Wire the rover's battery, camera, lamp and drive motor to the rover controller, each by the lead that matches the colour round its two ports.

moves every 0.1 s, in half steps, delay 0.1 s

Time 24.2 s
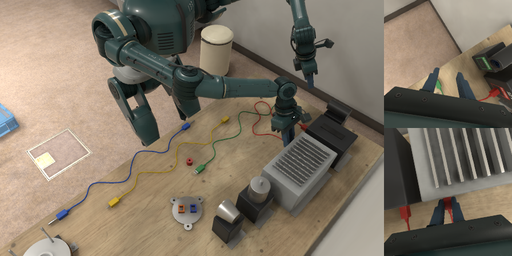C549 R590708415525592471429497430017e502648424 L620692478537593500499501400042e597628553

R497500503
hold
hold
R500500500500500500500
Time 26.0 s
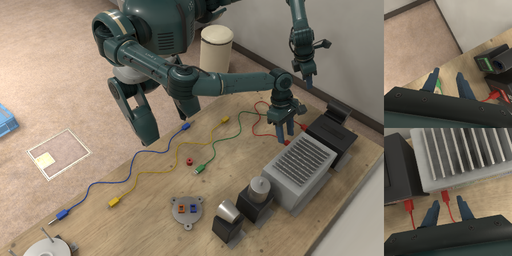C549 R585700416525592469425498434042e499644419 L618693479537593503508501400042e597628551

R420474478502548499500 L479512506500472500500
R415488471503554501500 L478512504500470500500
R411494471503556501500 L478512504502470499500
R409498472503554501500 L478512504499470498500
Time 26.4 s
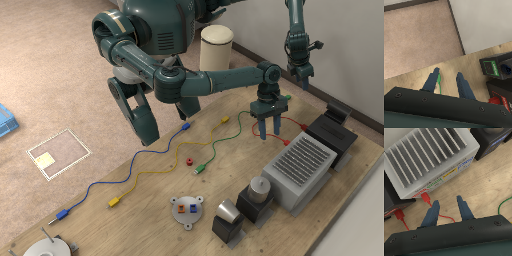C549 R568695412513592463407499464042e490638411 L613696479536593511528501404042e597628548

R411500471500554500500 L476512504499470498500
R411500471500554500500 L476514504500470500500
R411502473503554501500 L478514504500472500500
R411502473503554501500 L478512504500472500500
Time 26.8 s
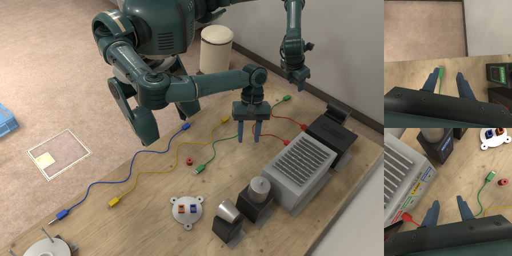C549 R549695406499592461400500502042e480637403 L608698480533592519548500412042e597629544

R411504473502556499500 L476510504500472500500
R412506475502554499500 L477510502500474500500
R415508476503554501500e448496479 L482510502502478499500
R420516478501552502500e449490482 L488508502500482500500
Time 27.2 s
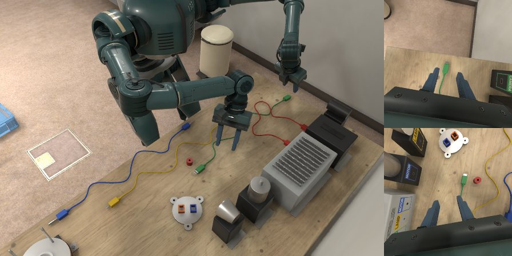C549 R530696401485593465408500540042e469638397 L603701481529592525565500424042e597630540

R427522480500550500500e454498485 L490506502500486500500e498498490
R441528485502542499500
R462528488503530501500
R482520496501516502500
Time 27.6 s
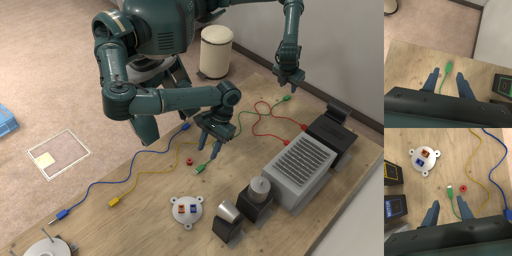C549 R516700397475593473427500568042e458638394 L602702481528592527571500429042e597630538

hold
R500500500
hold
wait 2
R498514501500500500487 L501514502500506500492
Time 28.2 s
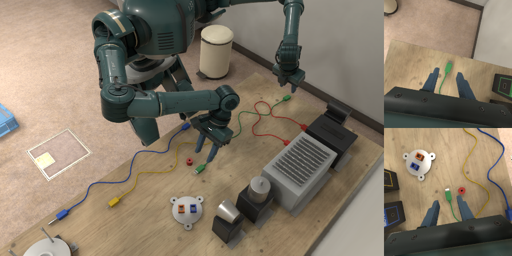C549 R515702397473593474430500572042e457639394 L602702481528592527570500429042e597630538

R497530499 L503528503500512500500
R494546496 L506544504500516500500
R494552494 L508552504500518500500
R491550493 L508550505500514500500
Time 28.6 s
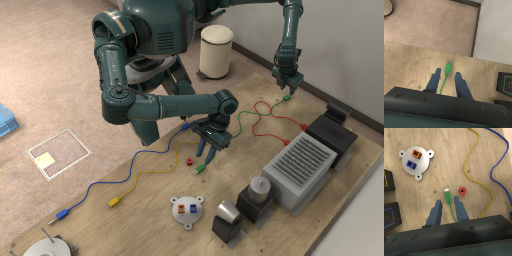C549 R514707396473593474430500571029e457642393 L603707482530592525565500424034e597632539

R493540492 L509542507500508500500
R494528494 L508528505
R494520496 L506518504
R497510497 L503508501
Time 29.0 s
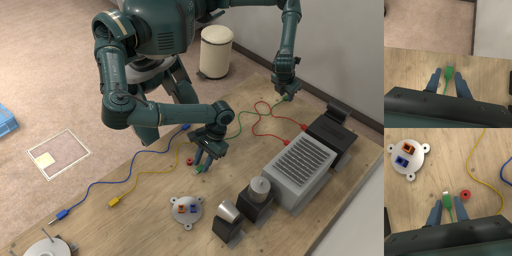C549 R513716395473593474430500571029e456646393 L604716483531592523560500420034e598637539

hold
hold
R500500500500500500471 L500500500500500500466
hold
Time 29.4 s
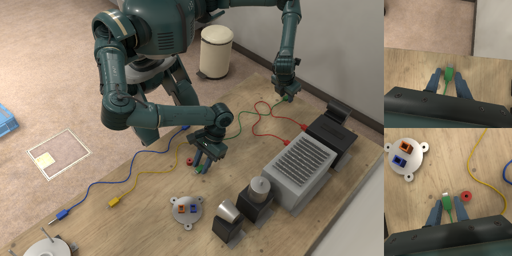C549 R512717394473593474430500571029e456647393 L605717483531592523560500420034e598637540

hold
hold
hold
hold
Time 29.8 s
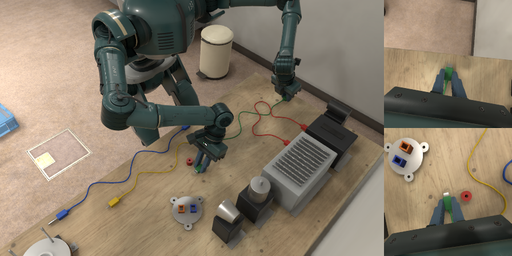C549 R512717394473593474430500571017e456647393 L605717483531592523560500420017e598637540

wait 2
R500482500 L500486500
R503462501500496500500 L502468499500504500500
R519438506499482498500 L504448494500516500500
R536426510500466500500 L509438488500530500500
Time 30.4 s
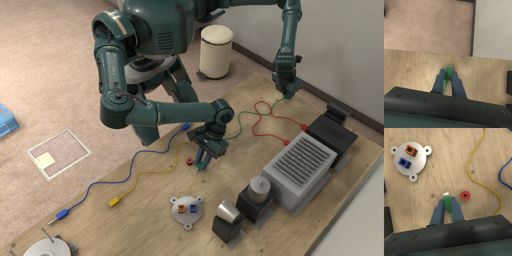C549 R513712395474593473428500570018e456645393 L605713483532592522558500418017e598636540

R553428517500454500500 L515442482500542500500
R563442520500446500500 L516452479500550500500e496472518
R572458523500444500500 L517460477500552500500
R578470522500444500500 L516464475500552500500
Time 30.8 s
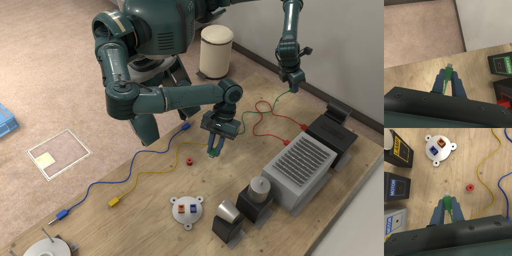C549 R525698398485593466409500541017e460638395 L608701479537592511529500404017e597630545

R584482527502444499500 L519470472500552500500
R587490528502444499500 L523476468500552500500
R588496530499442498500 L525488463500552500500
R590500531499442498500 L526498461500552500500
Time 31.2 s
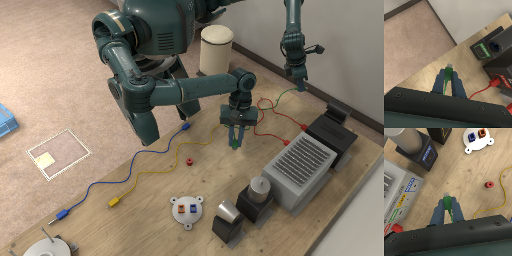C549 R543695404499593464400499501017e471636399 L612695473538592497491500400017e597628548

R588504530501444497500 L525510463500552500500
R586508531502444499500 L524518466500552500500
R581518530500442500500 L521528469500552500500
R576530528499444498500 L517534470498552501500
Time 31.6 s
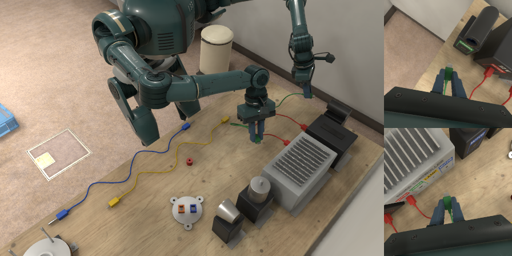C549 R561696410514594468408500460017e481637404 L617698465534593483455500411017e597630548

R568548516501450497500 L521538469498546501500e503518490
R556558503502458499500 L524538468500538500500
R537546491500474500500 L521530471500522500500
R522528485 L516518479
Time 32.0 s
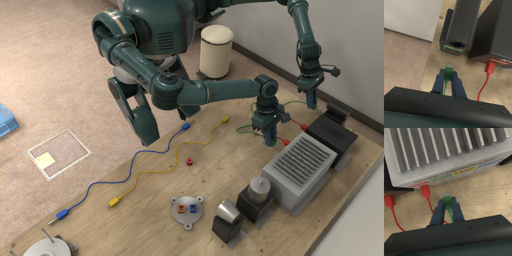C549 R574706413524594475427500431017e488643409 L622706459526593474430500429017e598634546

R511512490 L509506490499502498500
L503502497
hold
hold
L503500501506500504500
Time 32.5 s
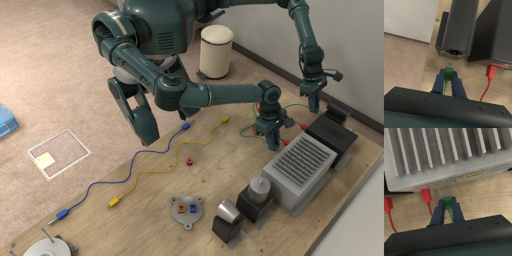C549 R577708411525594475428500430017e490645410 L624707457526593473428500430017e598636543

L504500501510500509500
L506500500512502510500
L506500500512502510500
hold
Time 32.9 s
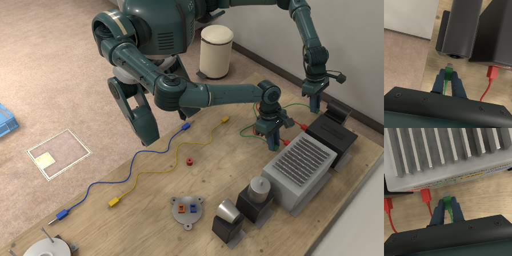C549 R577708411525594475428500430017e490645410 L624707457522595478428500431017e598636540

hold
hold
L502500499
L506500498
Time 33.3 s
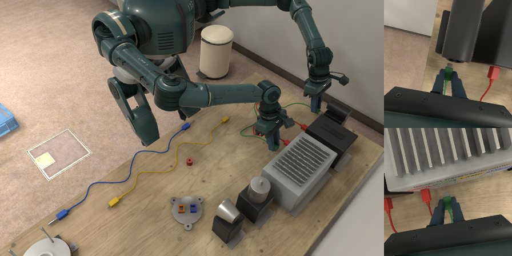C549 R577708411525594475428500430017e490645410 L625707457519596481428501431017e598636538

L507500495
L504500494
L504500494501502502500
L507500495
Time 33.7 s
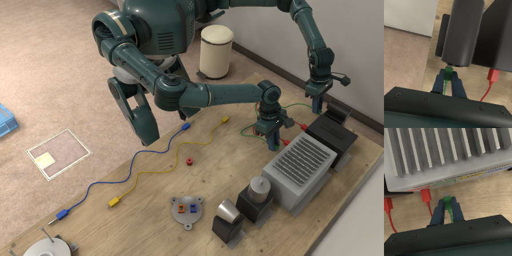C549 R577708411525594475428500430017e490645410 L626707456519596481428501431017e597636537

L508500493
L508500493
L507500491
L508500493
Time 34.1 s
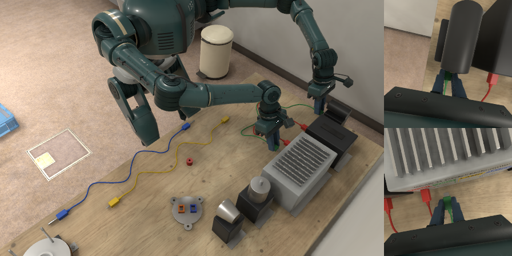C549 R577708411525594475428500430017e490645410 L628708454518597481427500432017e597637535

L507502491
L509500490
L513502489499500498500
L514502486
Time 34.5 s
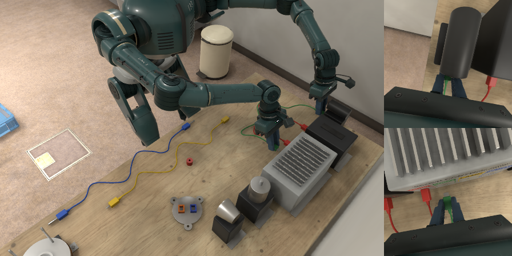C549 R576708412525594475428500430017e490645410 L628707453517597482427500432017e597637534

L516502486
L514502486
L517502483
R501502497 L520502480
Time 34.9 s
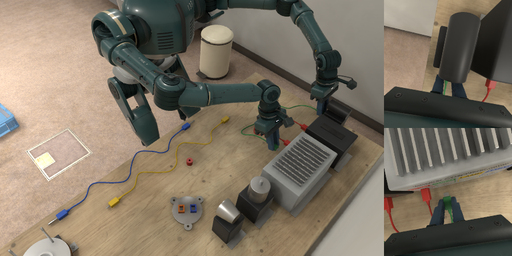C549 R576708412525594475428500430017e490645410 L629707453517597483427501432017e596638532

L502504499497500499500
R503504497 L504502499497500497500
L503502497
R501500502
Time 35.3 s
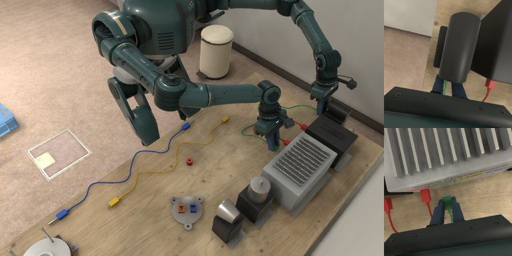C549 R576708411525594475428500430017e490645410 L629707453517597483427501431017e597638532

hold
hold
L501502497497500497500
L498502501
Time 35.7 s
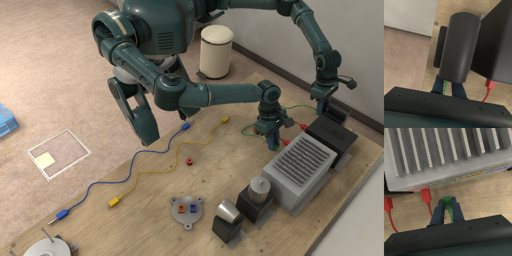C549 R576708411525594475428500430017e490645410 L629707453517597483427501431017e597638532

hold
hold
L498500501500502500517
R501500496
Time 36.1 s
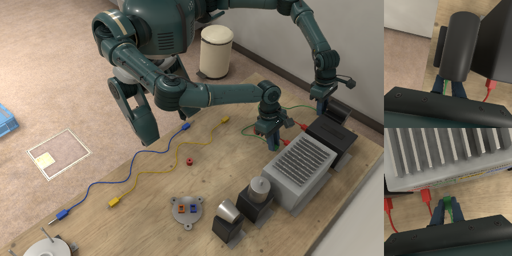C549 R577708411525594475428500430017e490645410 L629707453519596481427501431018e597638533

R504500492498500501500 L501500502500500500500
R505500490498498501500
R505500492
R503500490
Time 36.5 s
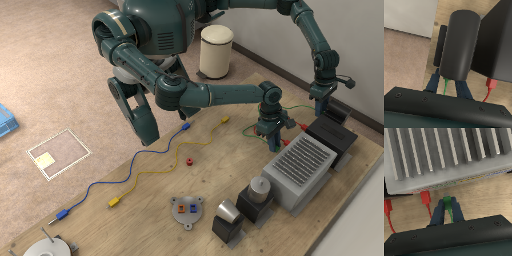C549 R577708410524594475429500430017e490645411 L629707453519596481427501432034e597638533

R504500492498500501500
R505500492
R505500492
R508500493
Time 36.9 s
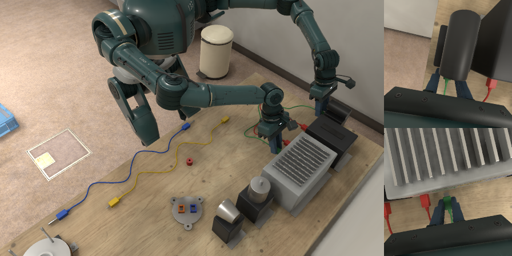C549 R578708408524593474429499430017e491646411 L629707453519596481427501432034e597638533

R508500493
R508500493
R507500491
R509500488500500500500
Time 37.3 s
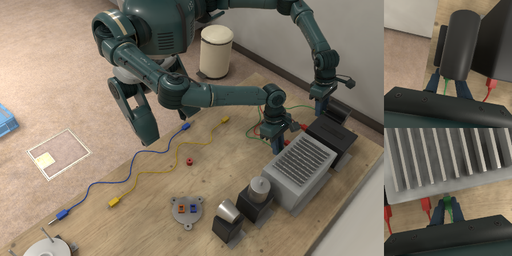C549 R580708407524594474429499430017e492646413 L629707453519596481427501432034e597638533

R510500488
R512502485
R513502483
R515502482
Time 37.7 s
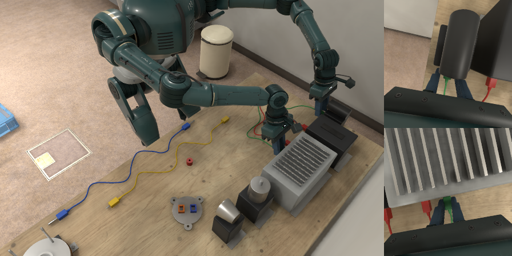C549 R581708406523594475429499430017e493646414 L629707453519596481427501432034e597638533

R513502483
R516502479
R502504499500500500500
R501502497497500497500
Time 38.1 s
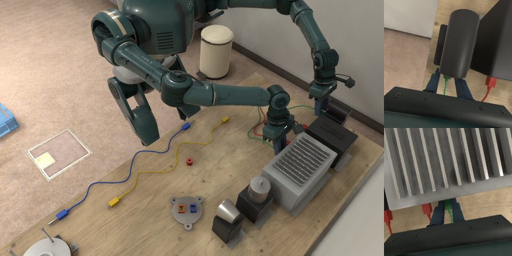C549 R581708406522594476429498430017e495647415 L629707453519596481427501432034e597638533

hold
R503502497
hold
hold
R500502500499500498500
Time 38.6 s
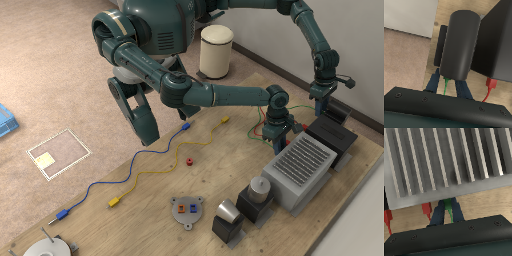C549 R581708406523594475429498430017e494646414 L629707453519596481427501432034e597638533

R498502501
R496500501
hold
R497500503500500500500
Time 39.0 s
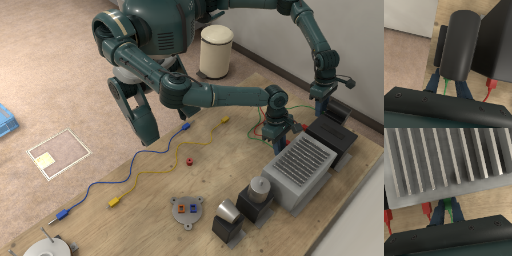C549 R581708406524594474429499429017e493646413 L629708453519597481427501432034e597638533

hold
hold
R500500500500500500500
hold
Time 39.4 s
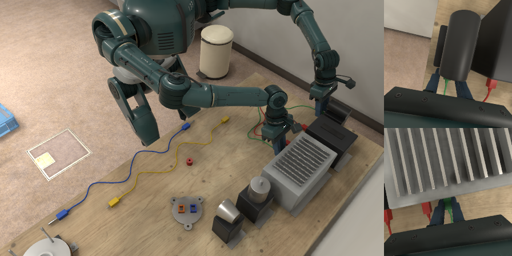C549 R581708406525593474429499429017e493646413 L629708453519597481427501432034e597638533

hold
hold
R498500501500500500517
hold
hold
